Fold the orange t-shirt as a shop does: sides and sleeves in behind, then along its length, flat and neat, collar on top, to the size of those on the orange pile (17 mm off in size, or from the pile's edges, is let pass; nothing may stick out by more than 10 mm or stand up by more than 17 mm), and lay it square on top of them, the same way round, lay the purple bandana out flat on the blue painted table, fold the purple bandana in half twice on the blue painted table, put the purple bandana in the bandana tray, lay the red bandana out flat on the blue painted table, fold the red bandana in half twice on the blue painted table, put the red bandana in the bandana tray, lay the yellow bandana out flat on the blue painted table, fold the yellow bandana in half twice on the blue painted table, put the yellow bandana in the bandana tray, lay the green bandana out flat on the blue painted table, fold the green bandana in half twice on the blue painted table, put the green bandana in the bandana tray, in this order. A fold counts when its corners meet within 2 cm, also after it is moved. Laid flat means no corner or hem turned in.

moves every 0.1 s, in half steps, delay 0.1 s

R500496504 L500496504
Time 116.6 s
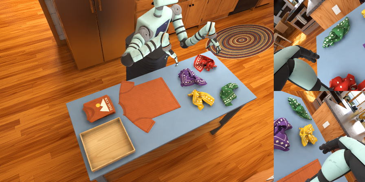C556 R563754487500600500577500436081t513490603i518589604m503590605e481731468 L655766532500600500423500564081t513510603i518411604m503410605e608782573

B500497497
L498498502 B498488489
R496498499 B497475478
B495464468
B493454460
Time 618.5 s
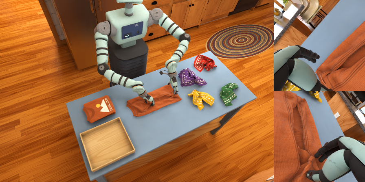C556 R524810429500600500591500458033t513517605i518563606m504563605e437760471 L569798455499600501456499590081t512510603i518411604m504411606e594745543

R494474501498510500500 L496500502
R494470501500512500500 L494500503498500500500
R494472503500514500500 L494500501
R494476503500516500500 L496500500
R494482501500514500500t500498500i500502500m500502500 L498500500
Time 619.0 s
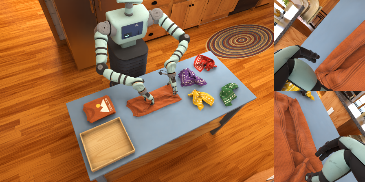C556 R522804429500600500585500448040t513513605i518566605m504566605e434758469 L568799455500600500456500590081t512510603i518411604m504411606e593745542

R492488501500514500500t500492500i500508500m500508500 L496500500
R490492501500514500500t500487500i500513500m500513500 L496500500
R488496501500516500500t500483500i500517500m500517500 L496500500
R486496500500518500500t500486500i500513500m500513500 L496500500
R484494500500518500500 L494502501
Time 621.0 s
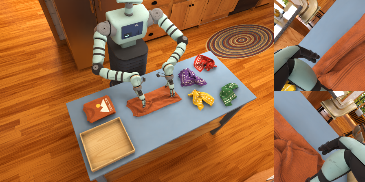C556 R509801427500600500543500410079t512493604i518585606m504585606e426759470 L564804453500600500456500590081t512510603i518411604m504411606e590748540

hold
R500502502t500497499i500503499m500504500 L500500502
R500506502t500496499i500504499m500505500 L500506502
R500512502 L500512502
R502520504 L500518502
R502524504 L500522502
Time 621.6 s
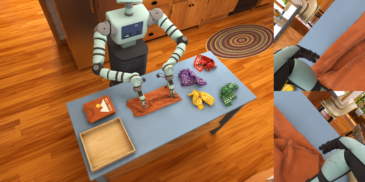C556 R509803427500600500543500410081t512491604i518588605m504589606e427760471 L564805453500600500456500590081t512510603i518411604m504411606e589749540

R502524504 L500522502
R502524504 L498520502
R502520504 L498518502498502498500
R500514504 L500514502
R500510504 L500508502500500500500
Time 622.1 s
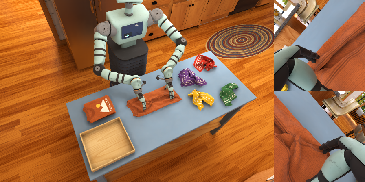C556 R510811427500600500543500410081t512489603i518589604m504590606e428763472 L564812453500600500457500590081t512510603i518411604m504411606e588753540

L500502502
R498498502
hold
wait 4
R500498502 L498498502
L498500502
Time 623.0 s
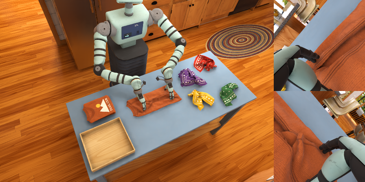C556 R510812427500600500543500410081t512489603i518589604m504590606e428764473 L564814453500600500457500590081t512510603i518411604m504411606e587754540

L500502504
R498498502
R498500502 L498498502
hold
L500498502
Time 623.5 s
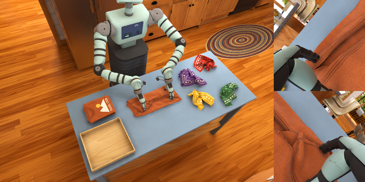C556 R510813427500600500543500410081t512489603i518589604m504590606e428764473 L564815453500600500457500590081t512510603i518411604m504411606e587754540

R500498502 L500498502
hold
L498498502
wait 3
R499498504 L499498504
hold
R497498506 L497498506
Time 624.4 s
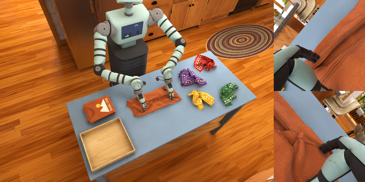C556 R510813427500600500543500410081t512489603i518589604m504590606e429765473 L564815453500600500457500590081t512510603i518411604m504411606e587754540

R495498511 L495500511
R494498513 L496500513
R494498515 L494500515
R492498517 L492498517
R490498517502500500500 L492498519
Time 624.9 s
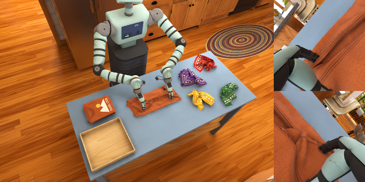C556 R509814430500600500543500410081t512489603i518589604m504590606e427765473 L563816456500600500457500590081t513510603i518411604m504410606e588755541

R490500519 L491500521
R491500521 L491500521
R491498521 L491498521
R489498522 L489500524
R489498524 L489500524
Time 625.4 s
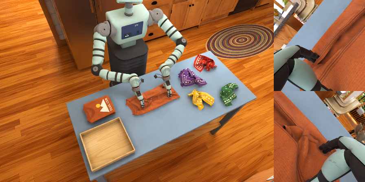C556 R506814435500600500543500410081t512489603i518589604m504590606e423767475 L561816461500600500457500590081t513510603i518411604m504410605e590756544

R489500524 L489500524t501500500m500501500
R489502524 L489500524
R489500524m500499500 L489500524
R489500524 L489500524t500501499
R489500524 L489500524m500502500
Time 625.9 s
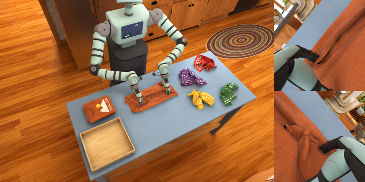C556 R503815441500600500543500410081t512489603i518589604m504591605e419769476 L558816467500600499457501590081t513510603i518411604m504410605e592758547

R491500523 L489500524t500501499
R491500521 L491500521t500500499
R490502519m500498500 L491500521t500499500
R492502519 L490500519t500498501
R492500517t501500500 L492500517t501497501
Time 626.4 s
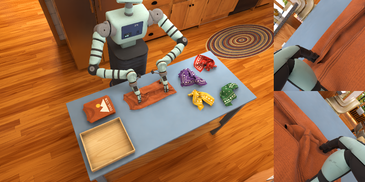C556 R501815446500600500543500410081t512489603i518589604m504591605e416770478 L555816472500600499457501590081t513510602i518411604m504410605e593759550

R492500515m500497500 L494500515t501496501
R494502513i499499500 L494500513t501496501
R495502511 L495502511
R497500508m500497501 L497502508t501499500
L497500506t501501499
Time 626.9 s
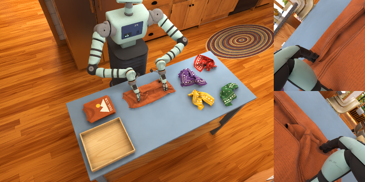C556 R499816450500600500543500410081t513489603i518589604m503591604e414771479 L553816476500600500457500590081t513505604i518411604m504411605e594760551

R498500502m500497501
R498500502
Ri500499500m500496501
Rt499500500 Lt500501500
hold
Ri501500500m500496502
Ri501498501
Ri500497501
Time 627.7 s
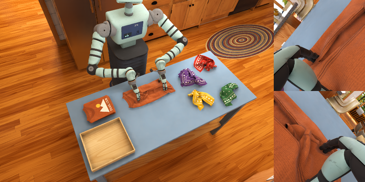C556 R499815450500600500543500410081t513489603i518589604m503590606e414771479 L553816476500600500457500590081t514505603i518411604m504411605e594760552

Ri500495501
Ri500495501 Lm499500501
Ri500495501
Rt500501500i500495502m500497500
Ri500495501
Ri500495501 Lm500501500
hold
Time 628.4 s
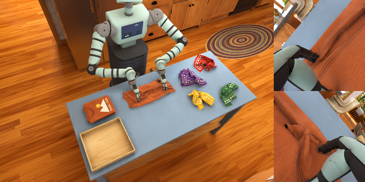C556 R499815450500600500543499410081t513490603i518582606m503589605e414771479 L553816476500600500457501590081t514505603i518411604m503410606e594760552

Ri499496501
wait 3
Rt500501499m500499500
Ri500498500
Rt500502499
Rt500500501 Lt499500500
Rt500499501 Lm501500500
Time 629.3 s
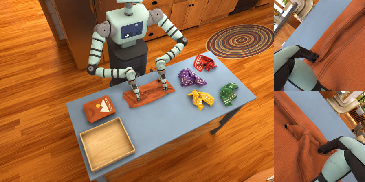C556 R499815450500600500543499410081t513491602i517580606m503589605e414771479 L553816476500600500457500590081t514506603i518411604m503410605e594760552

Rt500498501m500500501
Ri500497501
hold
hold
Lm500501500
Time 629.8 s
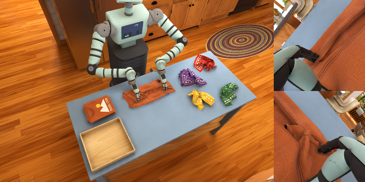C556 R499815450500600500543499410081t513490603i517580606m503589606e414771479 L553816476500600500457500590081t513505603i518411604m504410605e594760552

Ri500498500
hold
Ri500499500
Rm500501500
hold
Rm500501499
hold
hold
Rt501499500 Lt500501500
Ri501498500
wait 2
R500496502t500502501m500498501 L500496502t500497501i500502501m500504500
R500490502t500507502i500497501m500496501 L500490502m500505500
R500482502t500509503i500496501m500495501 L500482500
R498472502 L500476502t500500501m500501500
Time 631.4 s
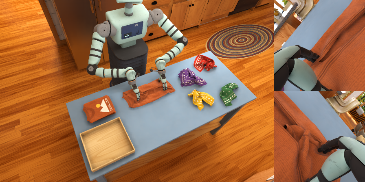C556 R499815450500600500543500410081t513491604i518580606m504588605e414771479 L553815476500600500457500590079t513505603i518412605m504413605e594759552

R498468502t500504501i500498500m500497500 L498472502t499503500m500499500
R500466502t499496499i500509499m500501500 L498472502t499504500
R500472500 L500476502
R500484500 L500484502500498500500
hold
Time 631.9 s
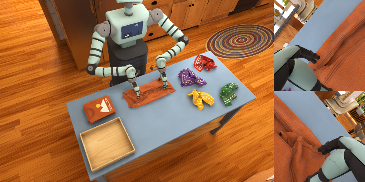C556 R499807450500600500543500410078t513494605i518584606m504585606e414769477 L553809476500600500457500590081t513507604i518413605m504414605e595757551

hold
R500496504500498500500t500502500 L502496502500502500500t500498500i500501500m500501500
R503494506500494500500t500507501i500496500m500494500 L504494500500506500500t500491500i500507500m500507500
R505492509500490500500t500513500i500491499m500489499 L508492497498510500500t500486500i500512500m500512500
R508492513500484502500t500512500i500492499 L511492495498514500500t500487500i500512500m500512500
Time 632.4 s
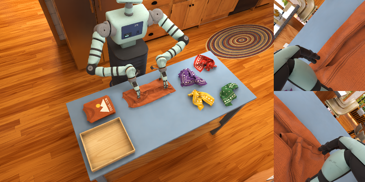C556 R499807451500600501545500411077t513495605i518584606m504585606e414768477 L554808476500600500458500591077t513505604i518415605m504415605e596756551

R510490517500480502500t500510500m500489500 L515492494498520500500t500493500i500512500m500512500
R513488521502478502500t500503500i500494499m500495500 L517490492498522500500t500494500i500505500m500505500
R515486522502474502500t500505500i500495500m500495500 L519488492498526500500i500505500m500505500
R517486524502470502500i500494500m500496500 L521486491498528500500t500492500i500503500m500501500
R517486526502468502500t500502500i500498500m500499500 L523486489498530500500t500498500i500502500m500502500
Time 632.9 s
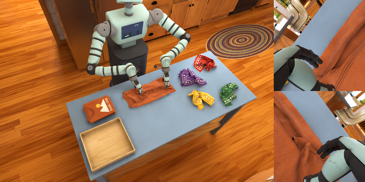C556 R502804455498600501562502421052t513507605i518572605m504572605e414766476 L558806474500600498476502597049t513492604i518430605m504429605e599752555

R520486528502468500500t501511499i500492500m500495500 L525486489498532500500t500494500i500504500m500502500
R522484528502468500500t500501500i500498500m500499500 L525486489496532500500t500501500i500501500m500501500
R522484528500466502500t500510499i500493500m500495500 L525488489496534500500i500499500
R524486527500466502500t499496500i500502500m500501500 L523488491496534500500t500503500i500498500
R524488527502468502500m500501500 L523488491496532500500i500499500
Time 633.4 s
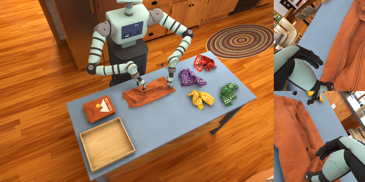C556 R508801462496600501583504444040t513514605i518566605m504567605e416763473 L565804470499600496507504600043t513488604i518433605m504432605e603746558

R524490527502470502500t500494500 L519490494498532498500
R525490525502472502500 L518490496498530498500
R525492523502474502500 L516492496496526500500
R525494523502476502500t500504500i500497500m500497500 L512494497498526500500t500497500i500503500m500503500
R525496523500480502500t500505500i500495500m500495500 L510496501498524500500t500495500i500505500m500505500
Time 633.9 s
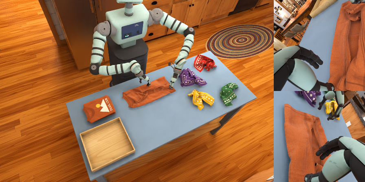C556 R515799469494600502595507470045t513511604i518568605m504568605e422761471 L570802468497600494535507593045t512489604i518432605m504432605e605742559

R527498523500482500500 L508498501498522500500i500505500
R531500522500482500500t500504500i500498500m500499500 L508500503498522500500t500496500i500502500m500501500
R535502524500480502500t501511498i500493499m500497499 L506500503498524500500t501488498i500507499m500503499
R540502527500480502500t500502500i500498500m500499500 L506502501498524500500t500499500i500502500m500501500
R542504527500482500500t500507499i500494499m500496500 L506504501498524500500t500493499i500506499m500504499
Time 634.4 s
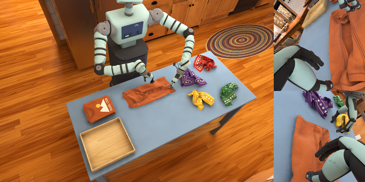C556 R524800475492600501599509489033t513517604i518562605m504564605e432761471 L573802467495600493555509583034t513483604i518437605m504436605e604744559

R544504529500482500500t499495501i500503501m500500501 L506506503498524500500t500505501i500497500m500500501
R544504529500480502500i500503500 L506504503498522502500
R544504529500480502500 L506504501500522502500
R546506529500482500500 L506506501500522500500t500502500
R546508529500484500500 L504504501498520500500
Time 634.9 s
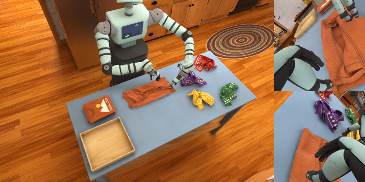C556 R537802482490599499599510508033t512517604i518562605m504562606e445761472 L575804467492599493572511569033t513483604i518438605m504437606e601749556

R544506529500484500500 L502504502498518500500
R542504527498484500500 L502504502498516500500
R539506525498484500500 L502502502500514500500
R537506524500486500500 L500502502500512500500
R535504522500488500500 L500500502500510500500
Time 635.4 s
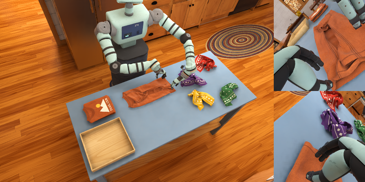C556 R549804489489599497597512523034t512516605i518563605m504563606e460761477 L577806468490599494582512555034t513484604i518437605m504437606e598752552

R531504520500490500500 L500500502500506500500
R527504519500490500500
R522502515500492500500 L498498502500502498500
R518500512500494498500
R511500509500496498500 L496496500500500500500
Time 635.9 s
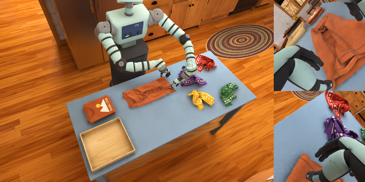C556 R558806494488599496594513533034t512516605i518563605m504563606e470760483 L578807468489599494585512551034t513484604i518437605m504437606e597753551

R505500505
R500498502
hold
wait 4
R496496499 L496496500
hold
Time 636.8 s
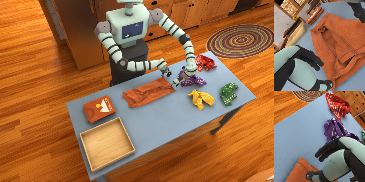C556 R561807496489599496593512535034t512516605i518563605m504563606e472760484 L578807468489599494585512551034t513484604i518437605m504437606e597753551

R496498500
hold
hold
R496498502 L498498502
R498502502 L498502502
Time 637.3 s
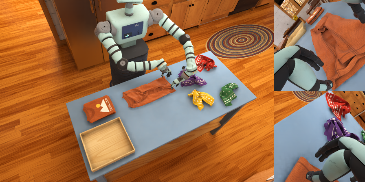C556 R560807495489599496593512535034t512516605i518563605m504563606e471760484 L577807467489599494585512551034t513484604i518437605m504437606e597753551

R498506500498498500500 L496506502
R498510502 L497510504
R498512502500500500500 L497512504e498502496
R498514502 L497514504e496504497
R498514502 L499514504e494508497
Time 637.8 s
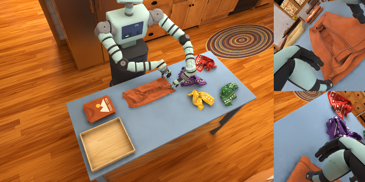C556 R560810495488599495593513535034t512516605i518563605m504563606e472761485 L577810468489599494585512551034t513484604i518437605m504437606e596754551

R498514502 L497514504e492510497
R498514502 L497514504
R498510502 L499510504
R498506502 L499508504
R498504500 L497504504
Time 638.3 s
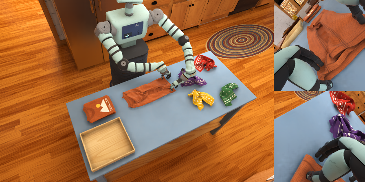C556 R561815496488599496593512535034t512516605i518563605m504563606e472763487 L578815469489599494585512551034t513484604i518437605m504437606e595756551

hold
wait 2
L498496500
R496498502 L498498500
R496500502 L496500500
L496500502
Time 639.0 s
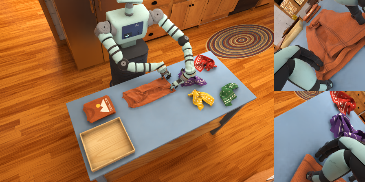C556 R561815496488599495593512535034t512516605i518563605m504563606e472764487 L578816469489599494585512551034t513484604i518437605m504437606e595756551

R498500500 L496502502
hold
R496500500
R496502500 Lt500500501
L498504500
Ri500500501m499501500
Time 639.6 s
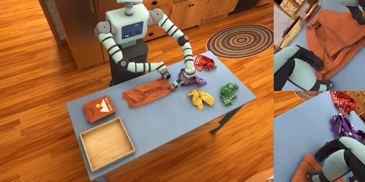C556 R561816496489599496593512535034t512516605i518562605m504562605e472764487 L577816469490599494585512551034t512484604i518437605m504437606e595756551

hold
Lt500501500
hold
Rm501500500
R496502499t501503500i500498500m501499500 L496504500t500499500m500501499
Rt501507499i500495499m501498499 L494502501t500494499i500503500m500503499
R494502499t501514497i500490498m500495499 L494502499t501487497i500507499m500505498
R492502497t502521494i500485496m500493498 L494502499t502478494i499513497m500507498
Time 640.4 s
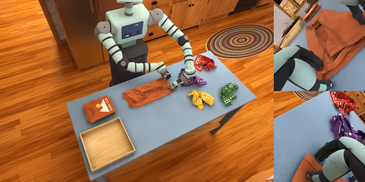C556 R561816496489599496593512535031t513518605i517562606m504562605e472764487 L577816469490599494585512551033t513483604i518438605m504438605e595756550

R492500497t502518495i500487497m500493499 L492500499t502480494i499512497m500507498
R492498499t502520493i500487496m500492498 L492498499t502480493i499513496m500508498
R494498501i499490497m500493499 Li500510497m500507499
R494498501m500494499 L494498501t501489496i500509498m500506499
R494500501t501511495i499489496m500495499 Lt501489495i500511497m500506499
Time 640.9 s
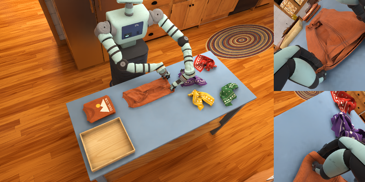C556 R560816495489599496593512535001t514537600i518548603m504553603e471764486 L576817468489599494585512551001t515462599i517450602m504448603e594757550

R494502499t501510496i500490497 L494500499
R492500499t502513494i500487495m500494498 L494500499t501486494i500513496m500507499
R492500499t502515493i500486495 L494500499t501485493i500513495m500507498
R492502499m500494498 L492500499
R492502497t502516492i500486494m500494498 L492500499t501483492i499514494m500507497
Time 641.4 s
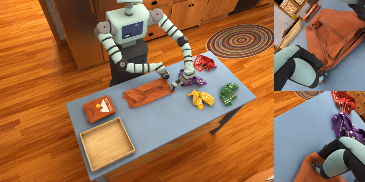C556 R559816495489599495593512535000t514537601i517548604m503550603e470765486 L575817468489599494585512551000t515463601i517451604m504451604e594757549

Ri499485494m500493498 L494500499
Rt502517492
Li500515494
Rt502517492i498486494m501494498 Lt502483492
Rt502518491 L496502500
